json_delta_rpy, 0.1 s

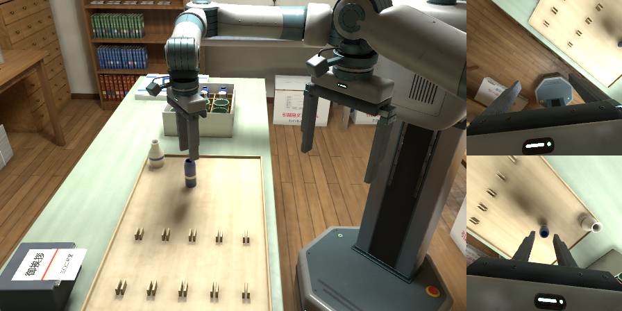R 600 -335 117, 0 0 -100, -19 -98 0, 48. L 550 67 257, 0 0 -100, 0 -100 0, 128. Base. Camera 1094 366 632, -58 -62 -53, -73 68 0

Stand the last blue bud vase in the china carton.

{"right": {"position": {"x": 0.0, "y": 0.0, "z": -8.4}}}
